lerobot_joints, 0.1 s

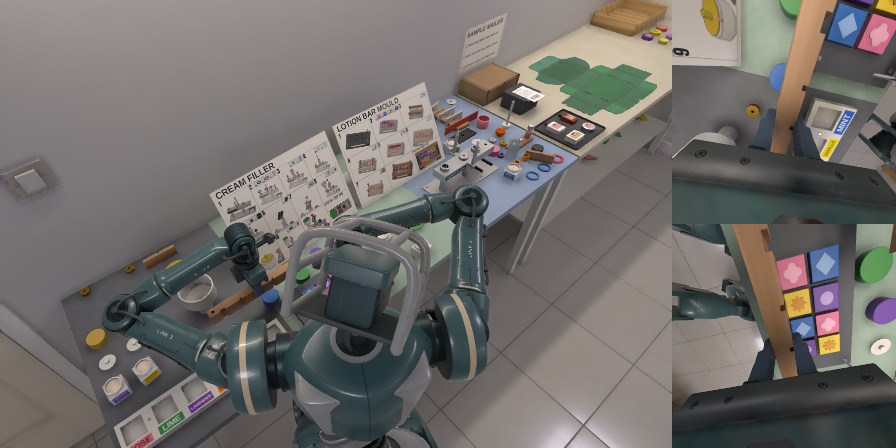R joints 107 22 -91 120 -74 87 -22, 315 -28 113, 1 0 -100, 87 50 1, 25. L joints 89 62 -73 129 -80 103 8, 338 229 111, 0 0 -100, -87 -50 0, 25. Torso joints 250. Base. Camera -335 57 1056, 68 -6 -73, -14 -99 -5
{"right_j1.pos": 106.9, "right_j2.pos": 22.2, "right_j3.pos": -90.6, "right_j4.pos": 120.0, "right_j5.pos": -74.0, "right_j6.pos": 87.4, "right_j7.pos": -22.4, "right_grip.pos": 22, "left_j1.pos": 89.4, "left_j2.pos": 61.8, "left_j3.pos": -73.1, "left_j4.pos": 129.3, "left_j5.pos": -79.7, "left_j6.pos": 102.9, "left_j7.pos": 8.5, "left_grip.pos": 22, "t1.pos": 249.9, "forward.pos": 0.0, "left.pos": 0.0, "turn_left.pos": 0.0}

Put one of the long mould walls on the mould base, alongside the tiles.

{"right_j1.pos": 106.3, "right_j2.pos": 21.5, "right_j3.pos": -91.0, "right_j4.pos": 120.1, "right_j5.pos": -74.7, "right_j6.pos": 86.8, "right_j7.pos": -21.8, "right_grip.pos": 2, "left_j1.pos": 89.6, "left_j2.pos": 61.8, "left_j3.pos": -73.1, "left_j4.pos": 129.2, "left_j5.pos": -79.6, "left_j6.pos": 103.0, "left_j7.pos": 8.6, "left_grip.pos": 0, "t1.pos": 250.1, "forward.pos": -0.1, "left.pos": 0.1, "turn_left.pos": 0.0}
